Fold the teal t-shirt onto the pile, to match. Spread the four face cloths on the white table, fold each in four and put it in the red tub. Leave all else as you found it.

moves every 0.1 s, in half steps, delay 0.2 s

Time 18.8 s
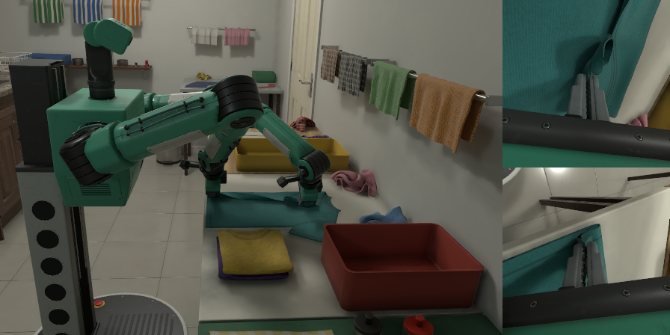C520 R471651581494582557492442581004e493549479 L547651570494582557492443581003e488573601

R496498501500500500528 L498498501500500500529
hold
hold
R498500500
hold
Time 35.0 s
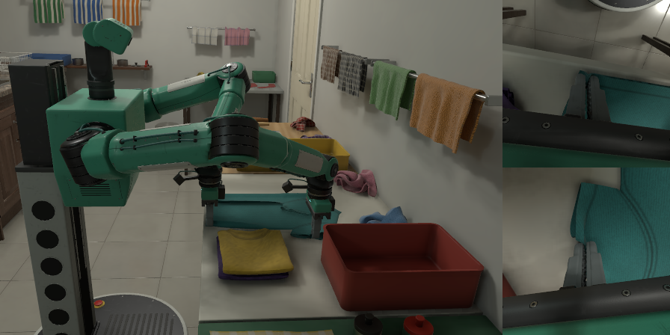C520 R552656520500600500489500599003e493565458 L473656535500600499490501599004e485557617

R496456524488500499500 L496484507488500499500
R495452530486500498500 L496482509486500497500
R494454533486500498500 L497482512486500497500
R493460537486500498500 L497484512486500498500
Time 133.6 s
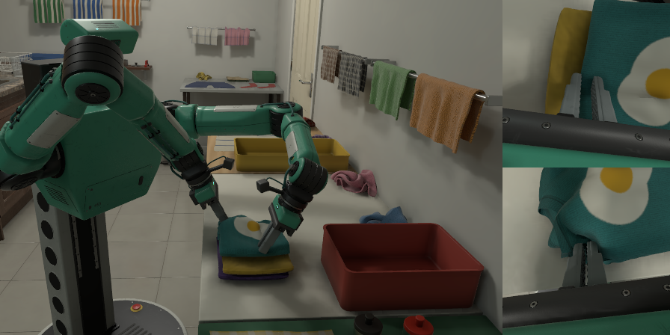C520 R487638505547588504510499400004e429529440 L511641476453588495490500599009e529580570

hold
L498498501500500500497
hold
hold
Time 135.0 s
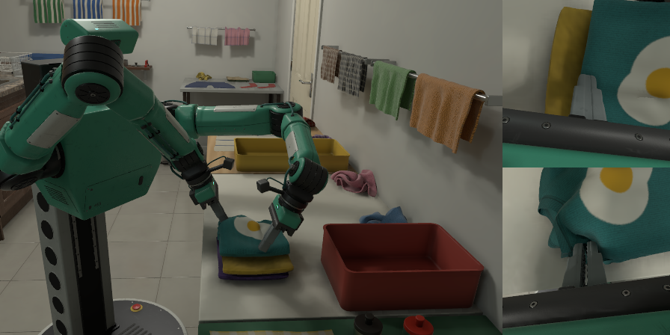C520 R487639505547588504510499400004e429530440 L511641476453588495490500599010e529579570

L497490495
L497494495
hold
hold
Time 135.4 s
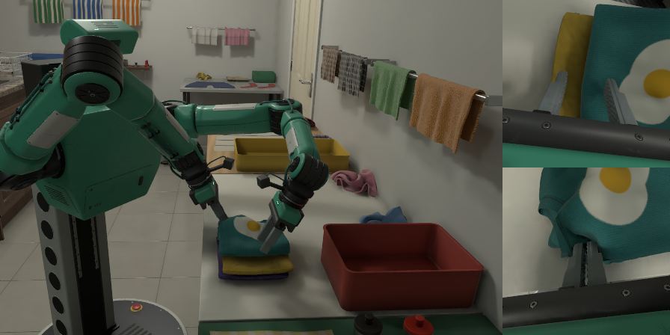C520 R487639505547588504510499400004e429530440 L511638475453588495490500599046e528577570

hold
L498502500
L498506500
L498512500
L500514502500500498500
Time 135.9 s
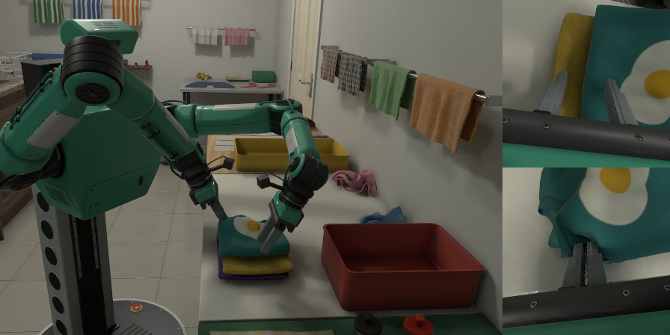C520 R487638505547588504510499400004e429530440 L511639475453588495490500599046e528578569

L500516502
L498514501
L498512500
L498508500
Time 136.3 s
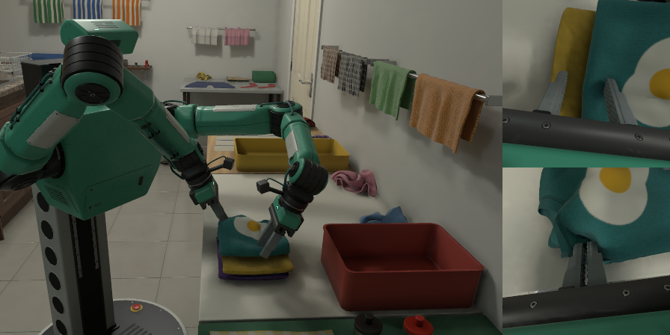C520 R487638505547588504510499400004e429530440 L511642475454588495490500599046e529579569

hold
hold
L498500501
hold
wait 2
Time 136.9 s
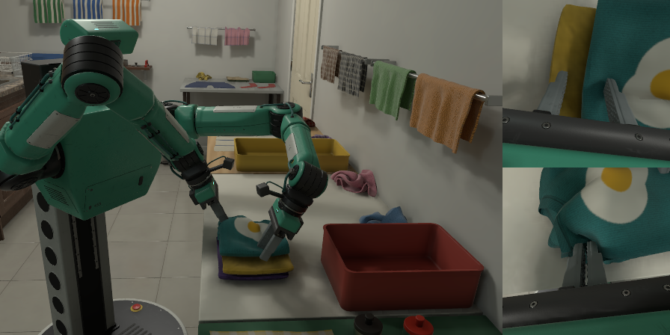C520 R487638505547588504510499400004e429530440 L512643475454588496490500599046e529580569

L498502500
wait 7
L496502501
hold
hold
L498502500
L498500493
L499500487
L500502484
L499500481
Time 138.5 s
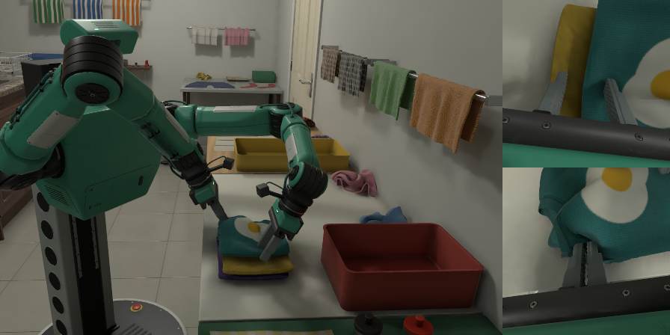C520 R487638505547588504510499400004e429530440 L511643474454588496490499599046e528580568

L499500481
L499500481
L499500487
hold
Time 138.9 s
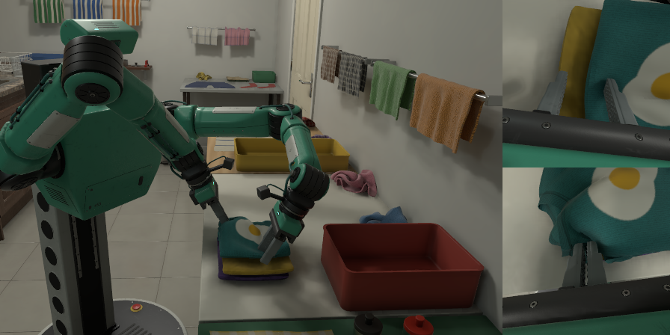C520 R487638505547588504510499400004e429530440 L512643471454588496490499599046e528581564

hold
hold
hold
hold
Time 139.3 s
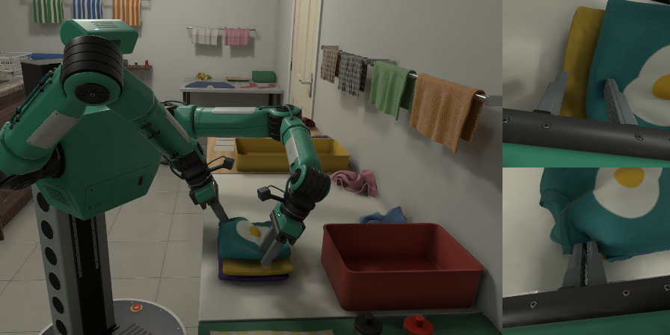C520 R487638505547588504510499400004e429530440 L512643470454588496490499599046e528581564

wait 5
L497500495
L498500491
L499500487
L500500484
L501500482
L501498480
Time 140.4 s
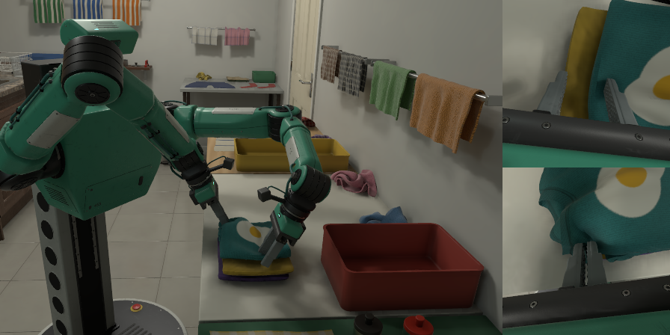C520 R487638505547588504510499400004e429530440 L512643468454588496490499599046e527581561

L499500479
L499500481
L500498485
L499498487
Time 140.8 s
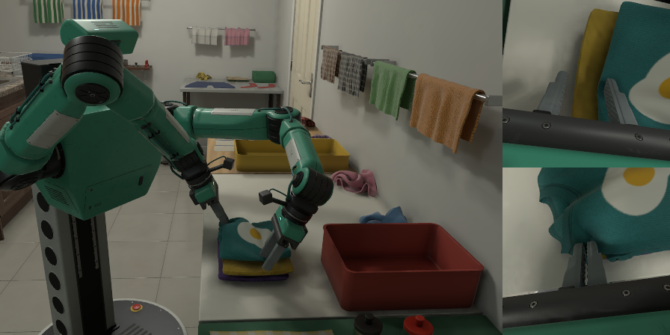C520 R487638505547588504510499400004e429530440 L513644464454588496490499599046e526582557

hold
L499500498
hold
L498498500
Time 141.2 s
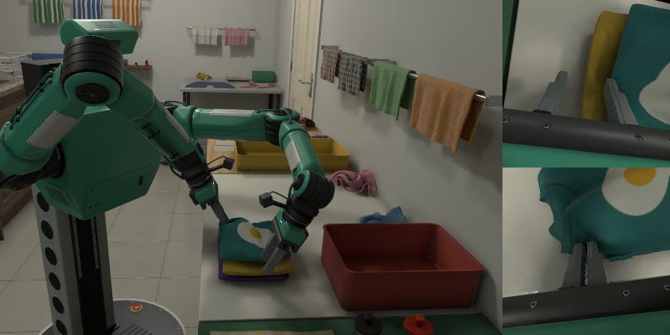C520 R487638505547588504510499400004e429530440 L513644462454588496490500599046e525582556

R498498501502500500526
hold
hold
hold
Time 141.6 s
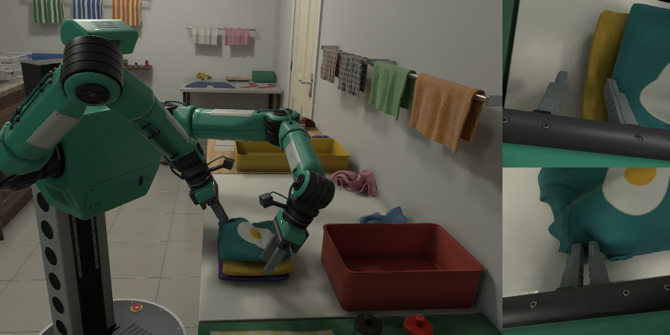C520 R487638505547588505510500400029e429530440 L513644461454588495490500599046e525582556

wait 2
R494486500498500500516 L498488500
R489474501 L500478498
R485464500e476476496 L504470499498502500500
R487462493e471476491 L508468500
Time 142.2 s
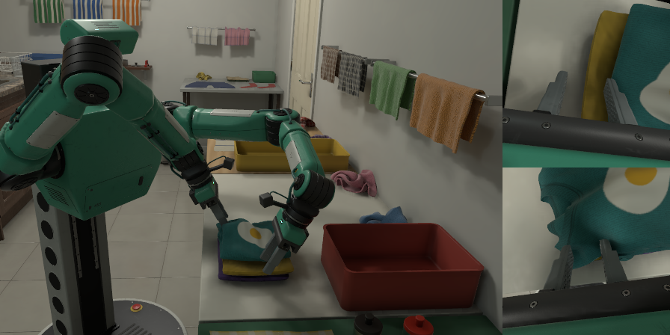C520 R487637505547588504510500400046e427528440 L513642461454588495490500599046e525581555

R493462471e463482474 L516470510
R496468450e456490456 L522474518
R502480436e458500448 L521482522
R505490433e463508449 L516490519
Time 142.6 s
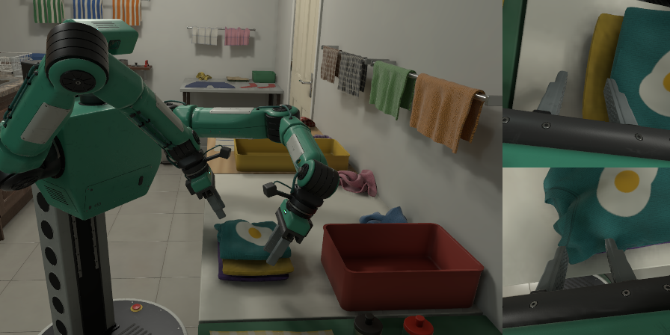C520 R485629501547588504510500400046e420523435 L516636463454589495491501600046e526579557

R508496436500500498500e469512451 L508496517
R510500436e474516456 L505498514
R514504437e477518459 L505498514
R516506438e481520462 L503500511
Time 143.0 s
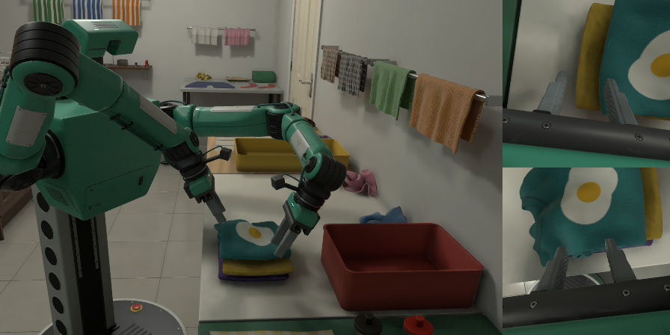C520 R486627487547588505510500401046e412525425 L520635466454588495491501600046e526578561

R517506442 L501498511
R513510448 L502498509
R511520455 L502502509
R511528464e504540468 L502506507
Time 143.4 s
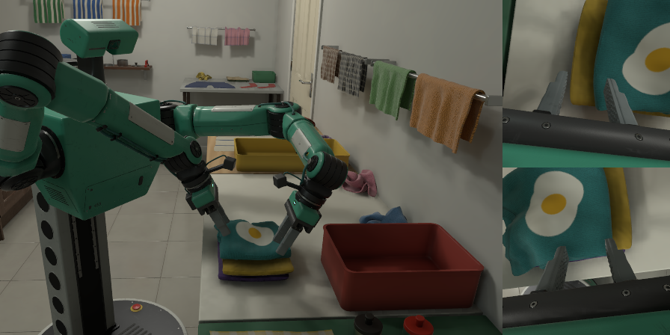C520 R490629474547588505510500401046e408529418 L521635468454588495491501600046e527578563

R508528475e507550465 L501508504
R504524483e507542473 L500506502
R502514490
hold
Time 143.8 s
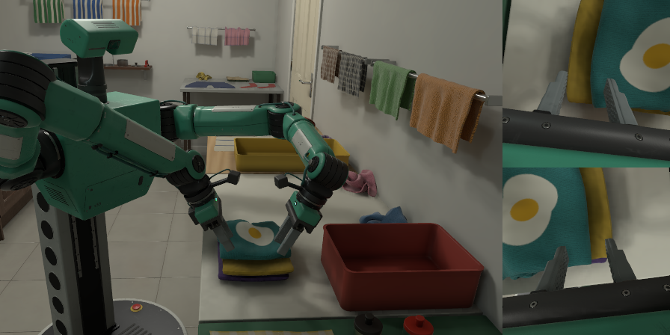C520 R492635467547588505510500401046e409537411 L521636469454588495491501600046e527579563

hold
hold
hold
hold
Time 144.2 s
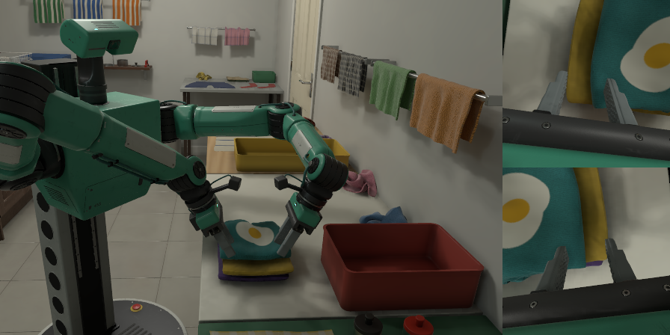C520 R492636466547588505510500400046e409538411 L521636469454588495491501600046e527579563

hold
R499498504
hold
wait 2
R497498503 L498498508
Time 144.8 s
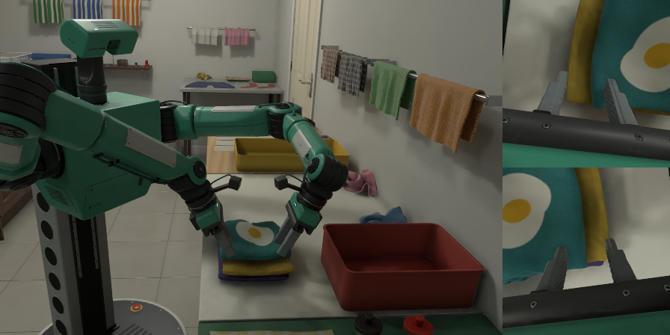C520 R493636467547588504510500400046e409538411 L521636469454588495491501600046e527579563

R494500509 L500500515
R493504513 L501502519
R493506513 L499506520501498502500
R496510507 L500510516
R497514505 L500514508
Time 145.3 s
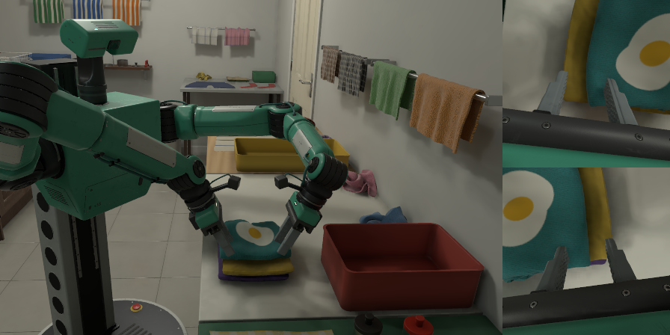C520 R492637468547588505510500400046e410538412 L522637472454588495491500600046e528579567

R497518503 L497516503
R498520501 L498518501
R498518501 L498518501
R498514501e510506502 L498514500
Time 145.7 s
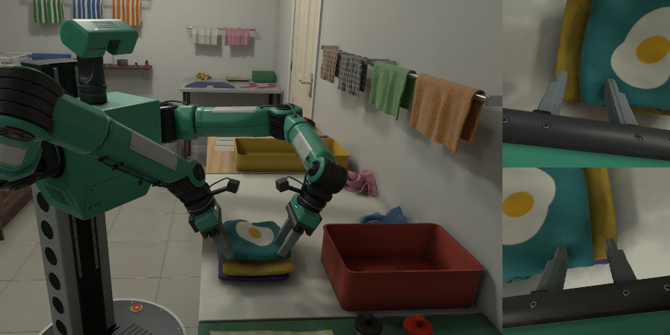C520 R491640469547588504510500400046e412541411 L522640474453588495490500599046e528581567

R498508501e507502504
Re504502501 L498502501
hold
R498502500500500502500
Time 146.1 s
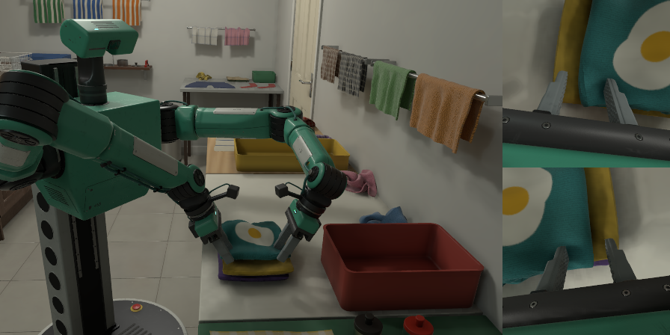C520 R492643469547588505510500400046e413541412 L522643474453588495490500599046e528582567

hold
hold
hold
hold
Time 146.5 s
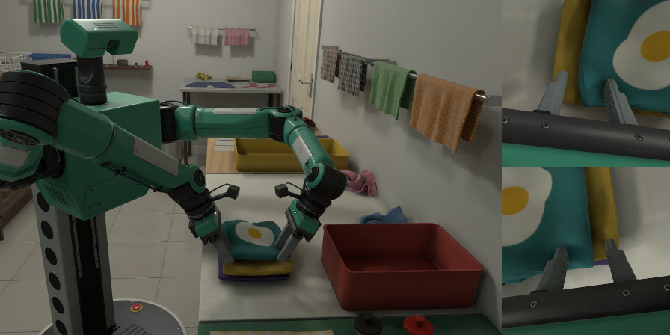C520 R492643469547588505510500400046e413541412 L522643474453588495490500599046e528582567

hold
R500502500 L498502501
hold
hold
L496502499
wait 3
R500504500
hold
hold
R498502500500500500493 L498502501498500500493
hold
R498502500498500500493 L498502500500500500493
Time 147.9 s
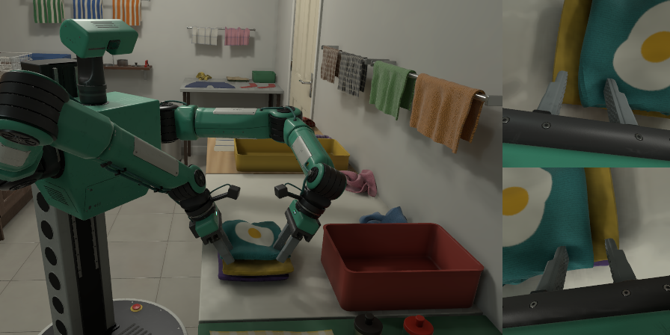C520 R492643469547588505510500401046e413541412 L522643474453588496490500599046e528583567

L498502500
R500502500498500500493 L498502500500500500493
hold
R498502500500500500493 L498502501498500500493
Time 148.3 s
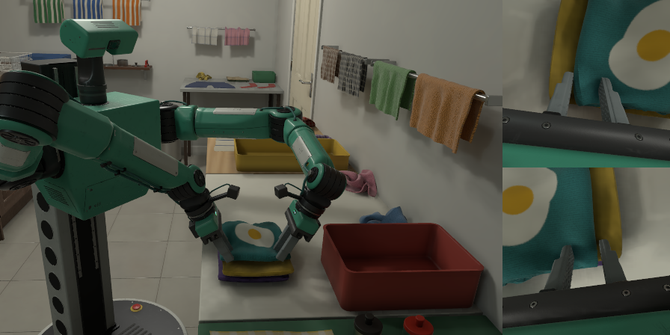C520 R492643470547588505510500401025e413541412 L521643474453588496490499599025e528583567

hold
R500504500500500502493 L498502500500500500493
hold
R498504500500500500495 L496502499500500500495
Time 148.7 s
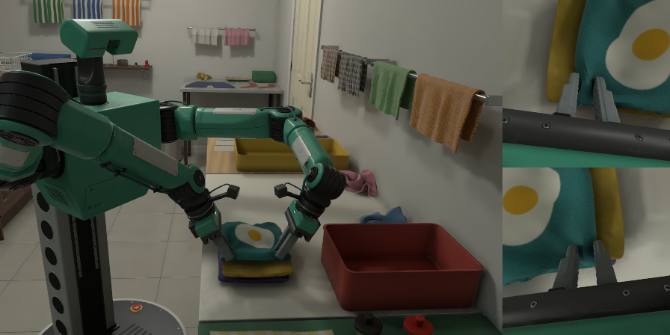C520 R492643470547588505510500401013e413541412 L521643474453588495490500599012e528583567

hold
R498504500500502500497 L498504501500500500497
hold
L498502501
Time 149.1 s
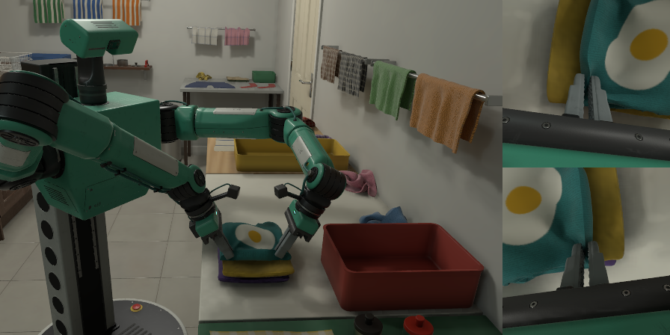C520 R492643470547588505510500401004e413541412 L521643474453588495490500599004e528583567

hold
R497504497500500502497
R497504497500500502504 L498504501500500500504
hold
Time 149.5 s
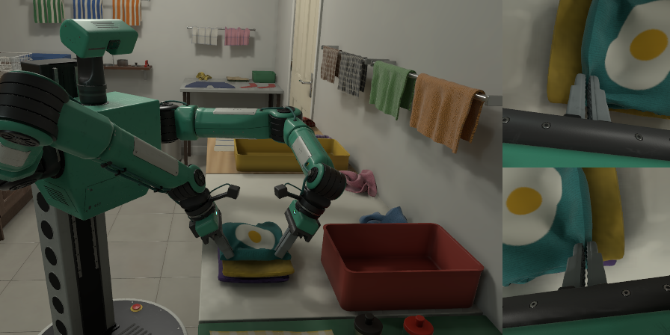C520 R492643470547588505510500401004e413541412 L521643474453588495490500599004e528583567

R498504500 L498502501
hold
hold
L498504501
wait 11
R499496498 L498496501
R499488498 L498488500500500498500
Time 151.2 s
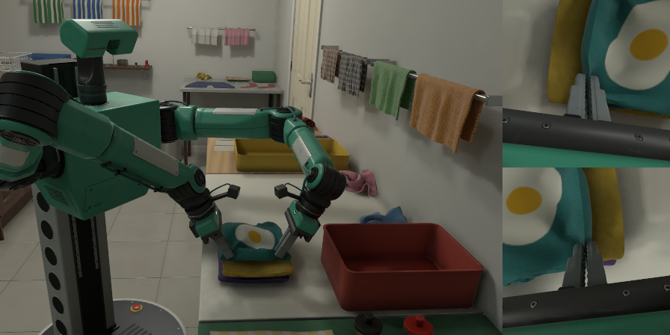C520 R492643470547588505510500401004e413541412 L521643474453588495490500599004e528583567

R499480496 L499480498
R497474495 L497474495
R498474491 L498474491
R499482487498500500500 L501480488
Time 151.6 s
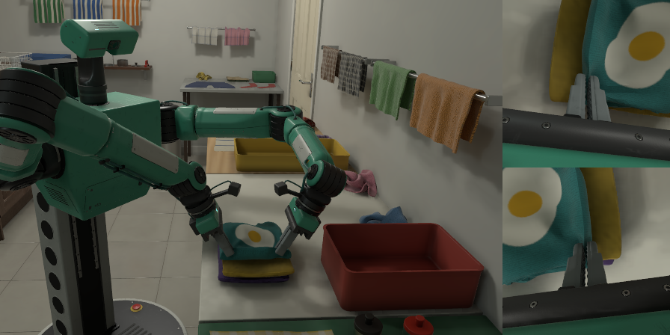C520 R492639469546588505510500400004e411539412 L521640473453588496490500599004e528581567

R501490480 L503488480
R503496472 L504492474
R501500473 L503498474
R499504479e492520482 L502502478
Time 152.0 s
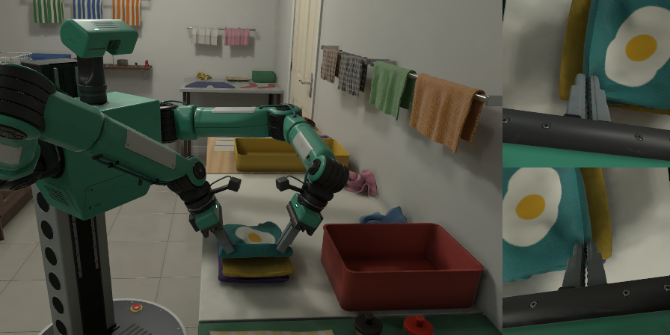C520 R492637464546588504510499401004e408539410 L522637469453588496490500599004e527580562

R499512487e497530479 L500510485
R500520492e503534480 L500518492
R500520494 L501522496
R499518498 L499518498
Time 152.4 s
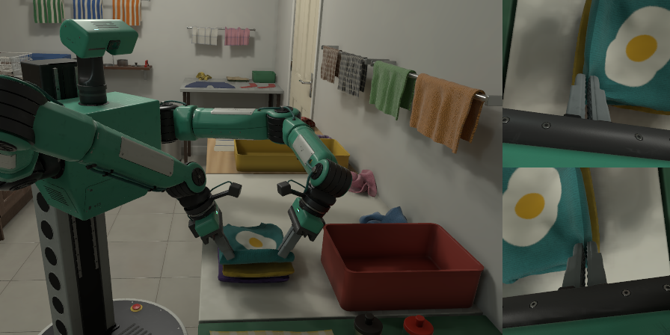C520 R493640461546588504510499401004e407544406 L523639465453588496490499599004e526582558

L498508500
R498502501
hold
hold
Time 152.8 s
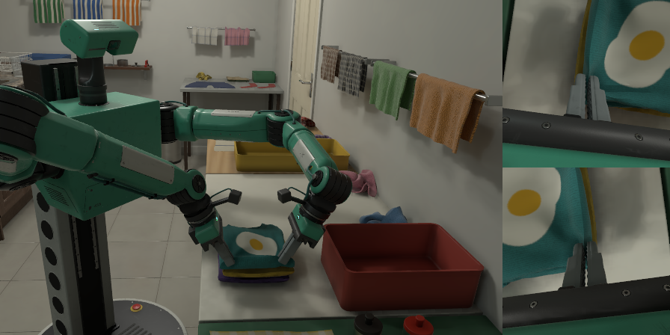C520 R493642460547588504510499401004e407545405 L523642465453588496490500599004e526583558

hold
hold
L499498504
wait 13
R498498500500500500526 L498496500498500500526
R499496498 L499496498
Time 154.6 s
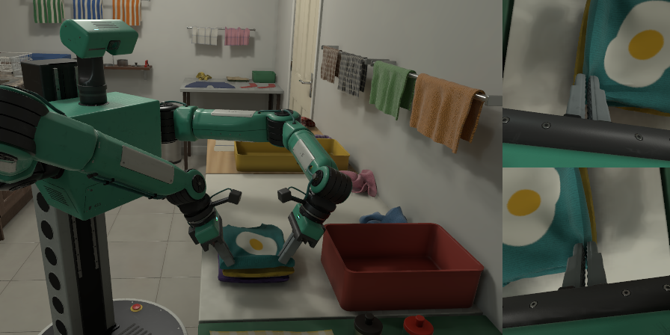C520 R493642460547588504510499401004e407545405 L523642465453588496490500599004e526583558

R499494496 L499494498
R499494496502500499500 L499494498500502500500
L499494498
hold
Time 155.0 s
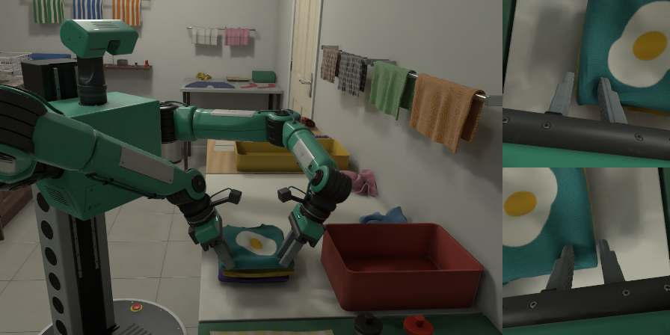C520 R493641460547588504510500401030e406545405 L523641465453588495490500599030e526583558

R500498502
hold
hold
hold
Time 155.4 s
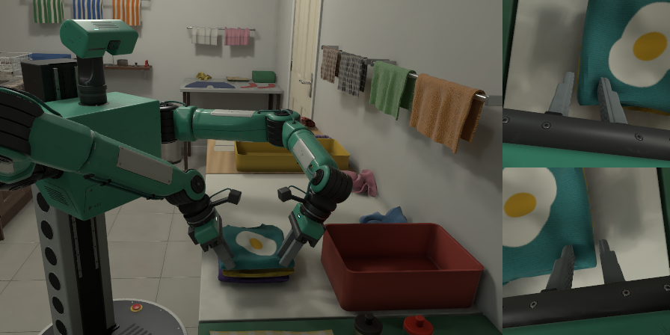C520 R493641459547588505510501401030e406546404 L523641464453588495491500600030e526583557

R496484501 L499484498
R493468502 L501470494
R491452502498500501500 L501454496500498498500
R490442506 L502444500
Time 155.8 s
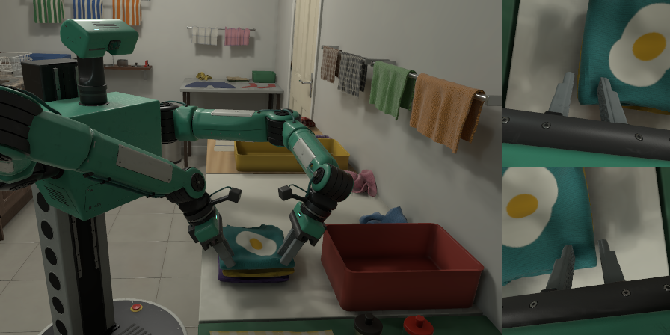C520 R492638459547588505510500401030e405544404 L523638463453588495490500600030e526582556

R488438515e481466510 L504436509e496468499
R486436523e482464514 L505436520e498466510
R483436535 L506438534
R482440545 L505440545
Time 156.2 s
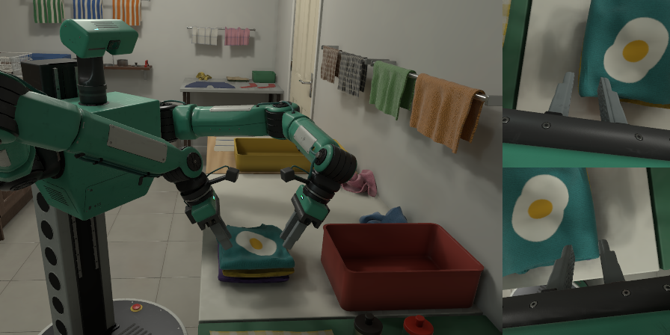C520 R490625462546588504510500401030e400537406 L525626465454589495490500599030e525575558

R481446551 L507444553
R480454553 L506452557
R484466546 L505464553
R489476536 L504474540
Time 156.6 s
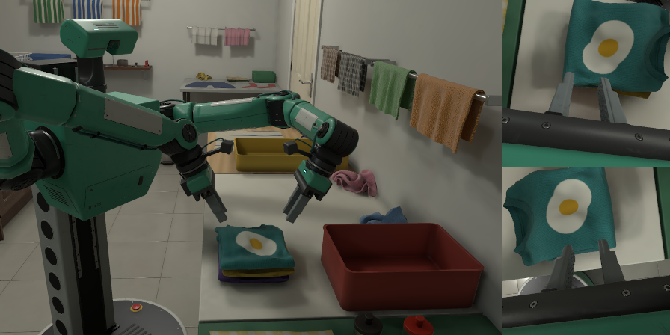C520 R486614472546589504510499401030e398530411 L526614475454589495490500599030e527569568

R493486519 L502486523
hold
R496500499
hold
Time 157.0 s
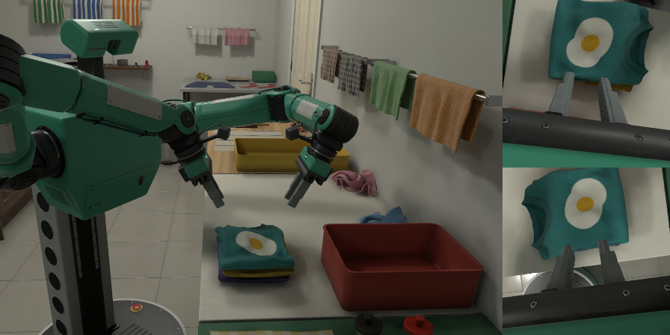C520 R485611477546589504510499401030e399528413 L527611481454589495490500599030e527568574

hold
R498498501
B500500503
B501500511
B503499523
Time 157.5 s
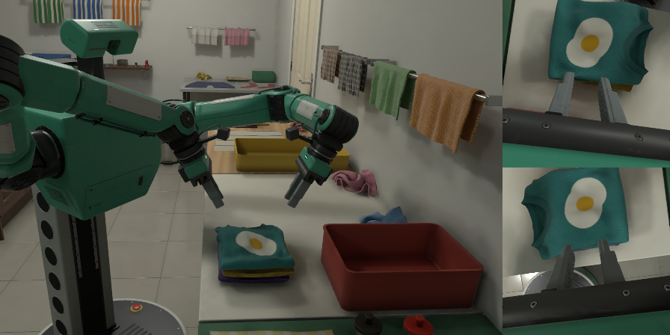C520 R485611477546589505510500401030e399528413 L527611481454589495489500599030e527568574

B505498536
B506498548
B507498557
B508497566
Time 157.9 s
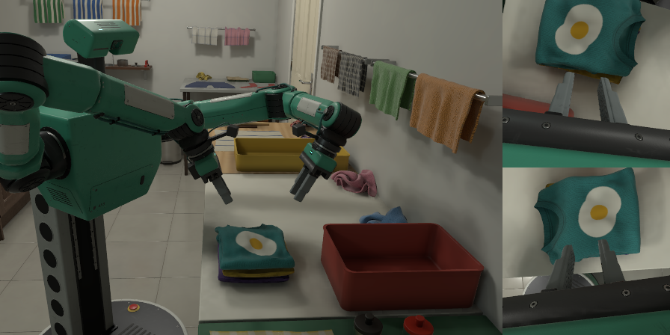C520 R492611486546589509520500402030e413528414 L534611494454589491480500598030e525568587

B508497572
B509497576
B509497577
B509497578
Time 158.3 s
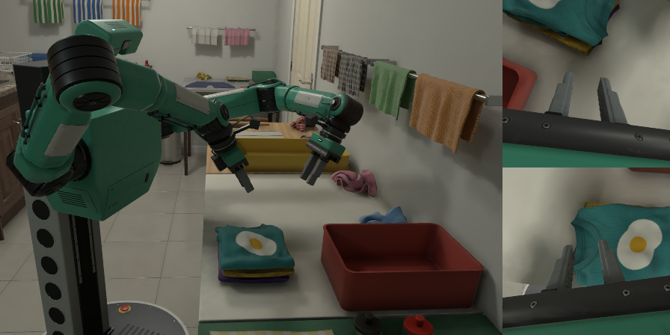C520 R504611507543589518540500408030e442528421 L543611524457589481460500592030e515568613

B509498576
B509498571
B508498565
B506498556
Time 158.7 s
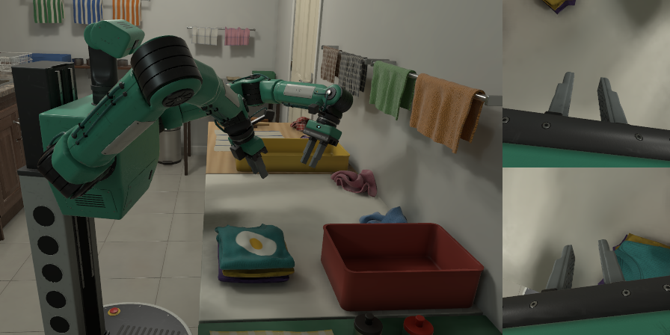C520 R512611533538589527559500420030e470528435 L546611558463588472440500580030e499568638

B505498546
B504498535
B503499523
L499498498
